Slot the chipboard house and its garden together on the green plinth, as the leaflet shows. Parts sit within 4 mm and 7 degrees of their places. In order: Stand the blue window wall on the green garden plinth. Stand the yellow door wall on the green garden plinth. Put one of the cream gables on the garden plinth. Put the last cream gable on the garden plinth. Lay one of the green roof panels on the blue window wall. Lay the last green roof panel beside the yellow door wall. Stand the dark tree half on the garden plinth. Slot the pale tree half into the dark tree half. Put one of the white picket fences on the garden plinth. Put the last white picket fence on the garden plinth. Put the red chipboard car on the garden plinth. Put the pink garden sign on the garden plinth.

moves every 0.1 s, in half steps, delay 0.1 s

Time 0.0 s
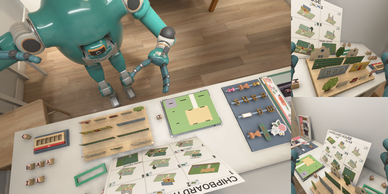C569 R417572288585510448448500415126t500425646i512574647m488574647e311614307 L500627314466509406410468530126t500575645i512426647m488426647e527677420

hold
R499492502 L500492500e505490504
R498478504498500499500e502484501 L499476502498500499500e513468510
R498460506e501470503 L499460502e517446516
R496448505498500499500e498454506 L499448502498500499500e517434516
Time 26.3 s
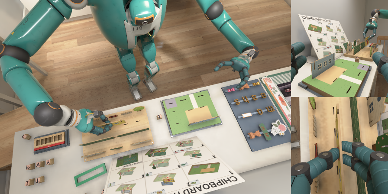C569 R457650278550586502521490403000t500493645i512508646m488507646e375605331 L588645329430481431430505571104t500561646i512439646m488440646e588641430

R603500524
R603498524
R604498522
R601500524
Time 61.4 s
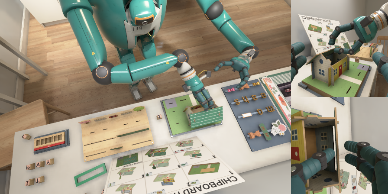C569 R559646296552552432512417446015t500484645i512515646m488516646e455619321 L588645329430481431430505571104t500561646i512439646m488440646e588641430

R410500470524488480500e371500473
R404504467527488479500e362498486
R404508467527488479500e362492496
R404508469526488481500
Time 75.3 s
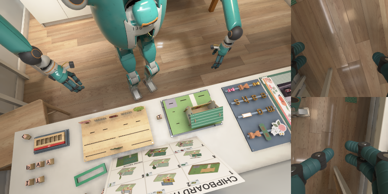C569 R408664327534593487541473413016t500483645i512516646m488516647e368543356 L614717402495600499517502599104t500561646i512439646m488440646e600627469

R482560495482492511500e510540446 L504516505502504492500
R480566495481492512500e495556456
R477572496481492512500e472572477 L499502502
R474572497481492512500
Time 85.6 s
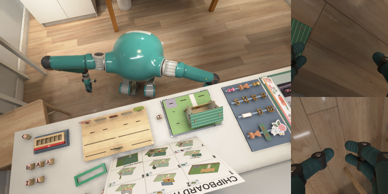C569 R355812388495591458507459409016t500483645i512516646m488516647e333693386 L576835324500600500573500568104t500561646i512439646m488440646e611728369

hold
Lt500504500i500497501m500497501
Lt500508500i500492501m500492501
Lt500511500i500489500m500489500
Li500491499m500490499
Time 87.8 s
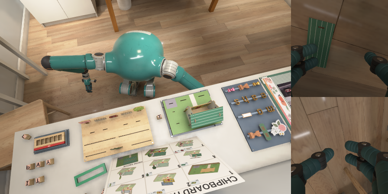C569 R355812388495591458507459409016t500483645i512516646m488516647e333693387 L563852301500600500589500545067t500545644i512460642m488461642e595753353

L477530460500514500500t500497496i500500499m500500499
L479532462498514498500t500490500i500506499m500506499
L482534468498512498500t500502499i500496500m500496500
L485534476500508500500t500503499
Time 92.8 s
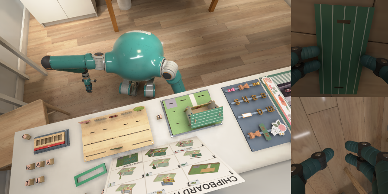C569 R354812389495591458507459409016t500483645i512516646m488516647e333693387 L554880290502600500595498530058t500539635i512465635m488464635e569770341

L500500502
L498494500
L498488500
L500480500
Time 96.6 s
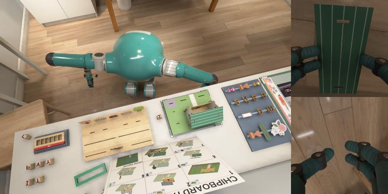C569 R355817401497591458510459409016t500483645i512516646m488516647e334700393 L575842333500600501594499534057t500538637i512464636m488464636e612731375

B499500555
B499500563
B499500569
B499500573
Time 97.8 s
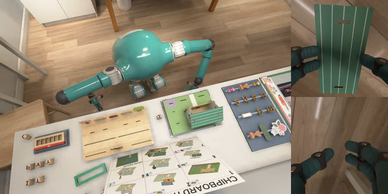C569 R385817341519591463556459428016t500483645i512516646m488516647e371700324 L608842399500600501563500578057t500538637i512464636m488464636e618731453

hold
hold
hold
hold
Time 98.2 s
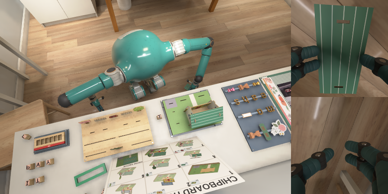C569 R386817340520591463557459429016t500483645i512516646m488516647e371700323 L608842401500600501561500579057t500538637i512464636m488464636e617731454

hold
R500498500 L500498500
R500492500e500492500 L500492500e500492500
R500486500e500484500 L500484500e500484500
R500480500e499478502 L500478500e502480501
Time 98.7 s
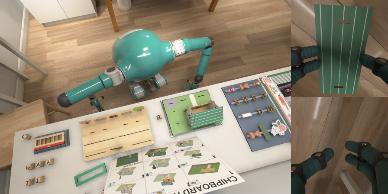C569 R386816340520591463557459429016t500483645i512516646m488516647e371699323 L608841401500600501561499579057t500538637i512464636m488464636e617731455

R500474500e499472502 L500474500e501474503
R500466500e500466500 L500466500e498468504
R501460498e498458504 L500458500e497462505
R500454500e500452504 L500454500e497458505
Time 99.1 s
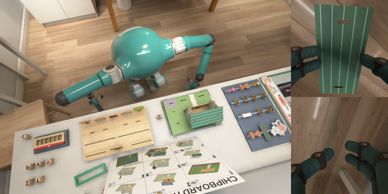C569 R386809340520591463557459429016t500483645i512516646m488516647e372693323 L608834401500600501561500579057t500538637i512464636m488464636e618725455

R500448500e500448504 L501448498e500452504
R501446498498500499500e501446503 L501446498498500499500e500450504
R500454500e499454506 L500454500e496458507
R500460500e495456509 L502460501e494464506
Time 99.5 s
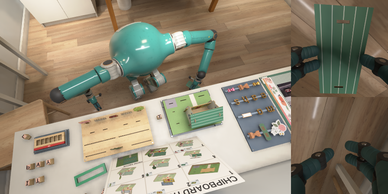C569 R386798340520590462557458429016t500483645i512516646m488516647e372682324 L608822401500600500561500579057t500538637i512464636m488464636e617715456

R500462500e494456511 L500462500e493466505
R500462500e492454514 L501460498e493466505
R501464498e492454514 L501460498e493466505
R500460500e493454512 L500460500e493466505
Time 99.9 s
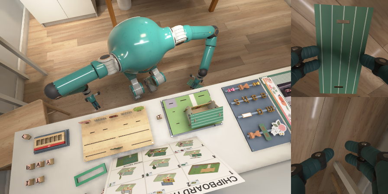C569 R386789340520590462557458429016t500483645i512516646m488516647e370672326 L609813401500600500561500579057t500538637i512464636m488464636e616707457

R500458500e494452511 L500458500e493462505
R500456500e493450512 L500456500e493462505
R501460498e492452514 L500458500e493464505
R500462500e492456514 L500462500e494466503
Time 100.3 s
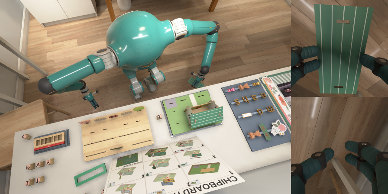C569 R386780340520590462557458430016t500483645i512516646m488516647e369661329 L609804401500600500561500579057t500538637i512464636m488464636e614698458

R500460500e494456511 L500460500e494464503
R500460500e494456511 L500460500e494464503
R500462500e493456512 L500462500e494464503
R499458502e494454511 L500458500e495462504
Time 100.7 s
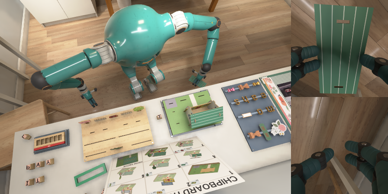C569 R386770340520590462557458430016t500483645i512516646m488516647e367649332 L608794401500600500561500579057t500538637i512464636m488464636e613688459

R500458500e495456509 L500458500e495462504
R500458500e496454507 L502458501e495462504
R501460498e496456507 L501460498e496464503
R500460500e496458507 L500460500e496464503
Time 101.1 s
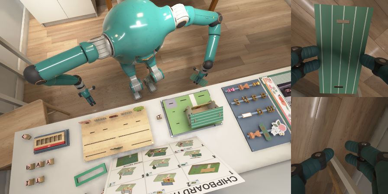C569 R386762340520590462557458430016t500483645i512516646m488516647e367641333 L609786401500600500561500579057t500538637i512464636m488464636e612682460

R500458500e497456505 L500458500e496462503
R500460500e495456509 L500460500e496462503
R500460500e496456507 L500460500e496464503
R500458500e498456504 L500458500e498462504
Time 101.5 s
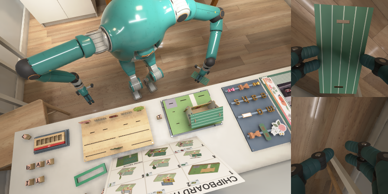C569 R386753340520590462557458430016t500483645i512516646m488516647e366631335 L609777401500600500561500579057t500538637i512464636m488464636e611674461

R501460498e497458505 L500460500e499462502
R500462500e497458505 L500460500e499464502
R500462500e497460505 L500462500e497466501
R500462500e497460505 L500462500e496464503
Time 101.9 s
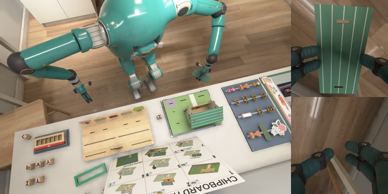C569 R386744339520590462557458429016t500483645i512516646m488516647e365622336 L609768401500600500561500579057t500538637i512464636m488464636e611666461

R501458498e497456505 L501458498e496462503
R500456500e496454507 L500456500e496460503
R500456500e495452509 L500454500e498458504
R500458500e495456509 L500458500e498460504
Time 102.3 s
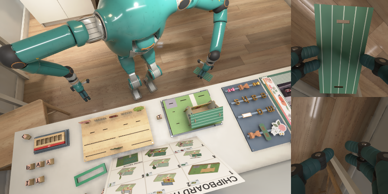C569 R386733339520590462557458430016t500483645i512516646m488516647e365610338 L609757400500600500561500579057t500538637i512464636m488464636e610655462

R500462500e494458511 L500462500e496464503
R501462498e493460512 L500462500e495466502
R500460500e493458512 L499460502e494464503
R499460502e492458516 L499460502e494464503
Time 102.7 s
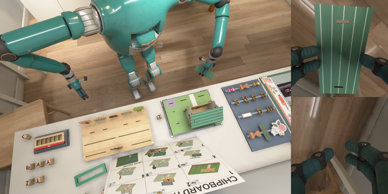C569 R386726339520590462557458430016t500483645i512516646m488516647e364603340 L609750400500600500561500579057t500538637i512464636m488464636e609649462

R499466502e487462520 L499466502e492468502
R499474502e484470526 L499474502e489472499
R499480502e487476520 L499480502e489480499
R499486502e494484511 L499486502e493488501
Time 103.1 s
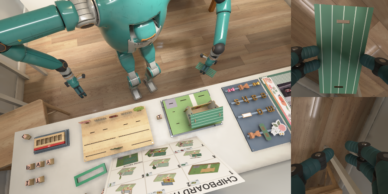C569 R386719339520590462557458430016t500483645i512516646m488516647e361595344 L608743401500600500562500579057t500538637i512464636m488464636e607642463

R501492503502500501500e498490504 L498496504502500501500
R500496500
R500498500
L500498500
hold
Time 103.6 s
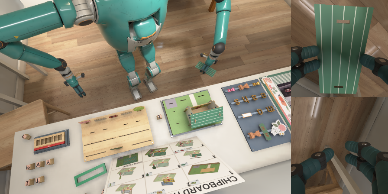C569 R386717340520591463557459429016t500483645i512516646m488516647e360593346 L608742402500600501562500579057t500538637i512464636m488464636e606641463

hold
R501494498 L502492496
R503482495498500499500e496482507 L505474491498500499500e499484502
R505464491496500498500e491464518 L507456488496500498500e494468503
R504450493e487450525 L507444490496500498500e490458506
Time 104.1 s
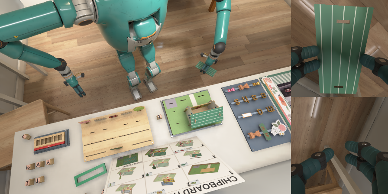C569 R386716340520590462557458430016t500483645i512516646m488516647e360591346 L608740401500600500561500579057t500538637i512464636m488464636e606639463

R502448496498500499500e486448526 L502446496e487460507
R499456502e484454530 L499454502e485466508
R496466503502500501500e479464534 L497466505e481474506
R495480509504500502500e476476541 L493486512504500502500e474486502
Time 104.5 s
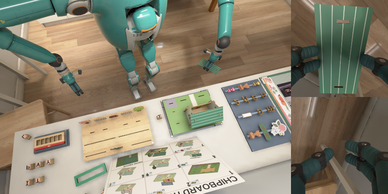C569 R387704338521589460557456430016t500483645i512516646m488516647e357580352 L610728399501600498562501579057t500538637i512464636m488464636e604630464

R494494511505500503500 L492504514505500503500
R496502507 L494508508
L494508506
L506492494
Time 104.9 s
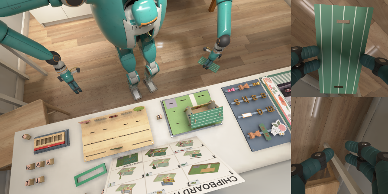C569 R386703340519591464557459429016t500483645i512516646m488516647e354578357 L607728402499600501562499579057t500538637i512464636m488464636e600629465

hold
E496495
E480476
E456448
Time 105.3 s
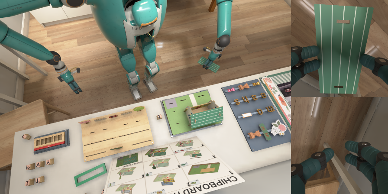C569 R386702340519591463557459429016t500483645i512516646m488516647e354577357 L608727402500600501562499579057t500538637i512464636m488464636e600629465

E436426
E433422
E450441
hold
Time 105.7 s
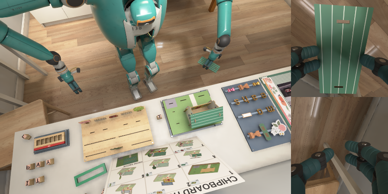C569 R386702340519591463557459429016t500483645i512516646m488516647e354577357 L608727402500600501562499579057t500538637i512464636m488464636e600629465

hold
hold
hold
hold
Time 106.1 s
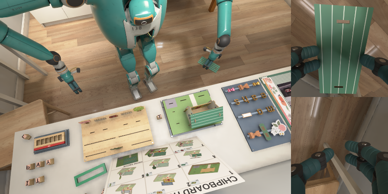C569 R386702340519591463557459429016t500483645i512516646m488516647e354577357 L608727402500600501562500579057t500538637i512464636m488464636e600629465

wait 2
R502500500500500498500
R510502500501500496500
R521506497503498492500
R535508496506498489500
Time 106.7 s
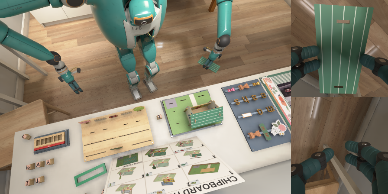C569 R388703340522591464557458429016t500483645i512516646m488516647e354578357 L608727402500600501562500579057t500538637i512464636m488464636e600629465

R548510494509498485500
R558510494512496480500e494522509
R566508491514494476500e492524513
R575504490516494474500e494530511
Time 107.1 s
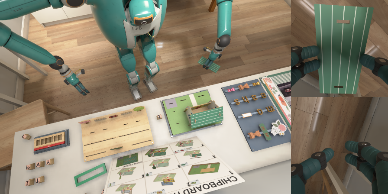C569 R401705339536589473553457427016t500483645i512516646m488516647e352583358 L608727401500600501562500579057t500538637i512464636m488464636e600629465

R581498487517492472500e494534511
R584488484517492470500
R582478483517492468500
R578472485517490468500
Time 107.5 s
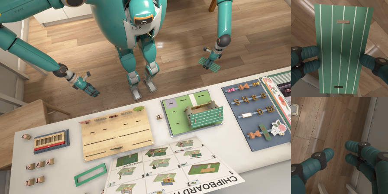C569 R419702336556582487548456424016t500483645i512516646m488516647e351591361 L608727401500600501562500579057t500538637i512464636m488464636e600629465

R572460482517488470500
R564452480517488470500e495540519
R552444480517488470500e493544529
R535438484517486472500e495542530
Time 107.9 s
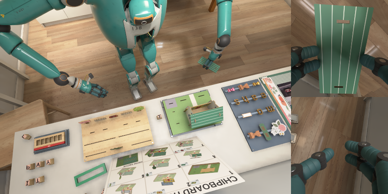C569 R432693333571570501545456422016t500483645i512516646m488516647e350597364 L608727402500600501562499579057t500538637i512464636m488464636e600629465

R521430483516486474500e497542530
R509428485514486476500e497538532
R493432491512488480500e499536530
R481432493511488482500e498534534
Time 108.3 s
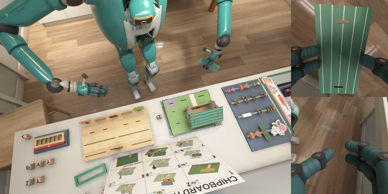C569 R436678330582555517545457422016t500483645i512516646m488516647e349605370 L608727402500600501562500579057t500538637i512464636m488464636e600629465

R472434497511488484500e501534533
R465438502509488485500e501528529
R459444505508490487500e502524527
R456452509508492489500e502522527
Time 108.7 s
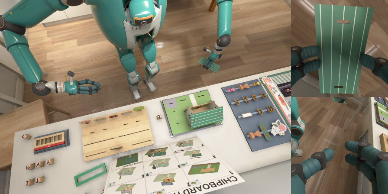C569 R429663330586544527547457423016t500483645i512516646m488516647e349612378 L608727401500600501562500579057t500538637i512464636m488464636e600629465

R458458511505492493500e502520525
R460464511505492495500e502518523
R463472512503494494500e503516517
R470478511503496496500e502510514
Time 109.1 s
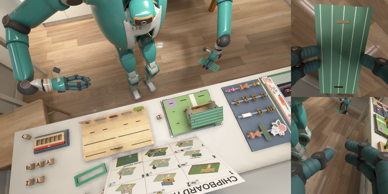C569 R419654333586538534549458424016t500483645i512516646m488516647e350617384 L608727402500600501562499579057t500538637i512464636m488464636e600629465

R478482509503496496500e503510509
R487490506e501504506
Re500500502
R498498500
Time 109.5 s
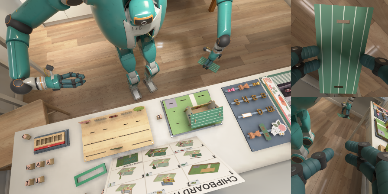C569 R415651334586536536549458424016t500483645i512516646m488516647e350618386 L608727401500600501562500579057t500538637i512464636m488464636e600629465

hold
hold
R503500496t500499500i500501500m500501500 L500496500
R505496483504504499500t500490500i500509500m500510500 L498486498498498500500
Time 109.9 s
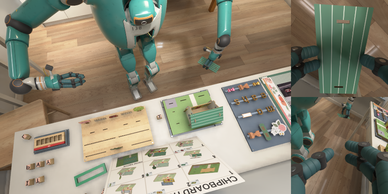C569 R415651334586536536549458424016t500483645i512516646m488516647e350618386 L608727401500600501562500579057t500538637i512464636m488464636e600629465

R506490464509510495500t500484500i500516500m500516500 L493470493498496500500
R509482445513518492500 L489452490496494501500
R514476429516522490500 L486436487494492501500
R515472423518522489500 L484424485494492501500
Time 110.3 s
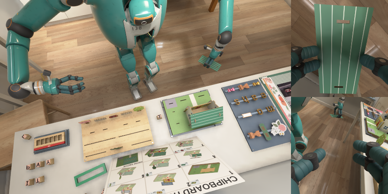C569 R418647322592528528538463415046t500468645i512531646m488531647e352620379 L606716399500600497558502581057t500538637i512464636m488464636e602624468

R515470421520520487500 L483416483493492503500
R515470421521520485500 L481414483493490503500
R515468421523518484500 L481414483491490503500
R515466423523516484500e534528453 L481414483491490503500
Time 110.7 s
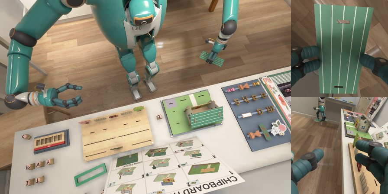C569 R421641307597516519523473407048t500467645i512532646m488532647e356622371 L602700396499600492553507585057t500538637i512464636m488464636e605617470

R517466424523516484500e542538454 L481414483493490503500
R516468428523514482500e544536455 L483416481494490501500
R516468432521512483500e544528455 L481416479492490501500
R511474449516508487500e538522466 L478418474491490503500
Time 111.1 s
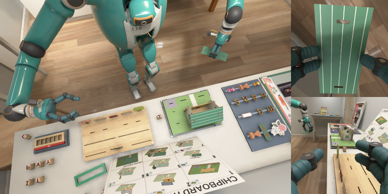C569 R425632289600499510510490401048t500467645i512532646m488532647e367631358 L598679391499599486545513588057t500538637i512464636m488464636e608605472

R507482469512504492500e526512478 L475420469491488503500
R504494487 L470428462489486504500
R501498496500502498500 L467434454487486504500
L462444447487484504500
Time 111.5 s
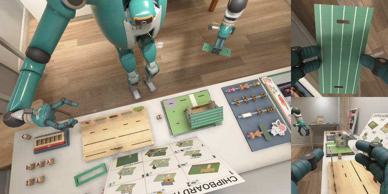C569 R426629284600495508508495400048t500467645i512532646m488532647e370632355 L592664384498598478537521591057t500538637i512464636m488464636e609602470

L459452440488482502500
L458460434486482502500
L455468430485482504500
L455472430485482504500
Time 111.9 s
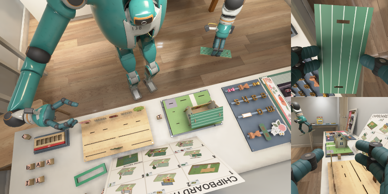C569 R426630284600494508507495400048t500467645i512532646m488532647e370632355 L583654370500595469524530592057t500538637i512464636m488464636e610607460

L455472430485482504500
L453474427483482503500
L453474427483482503500
L455474430485482504500
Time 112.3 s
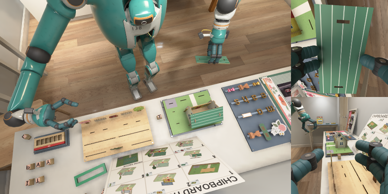C569 R426630284600494508507495400048t500467645i512532646m488532647e370632355 L572647352503590457509543590057t500538637i512464636m488464636e608616438

L457476430485482504500
L459480428485482504500
L464486427486482502500
L468494428488484502500
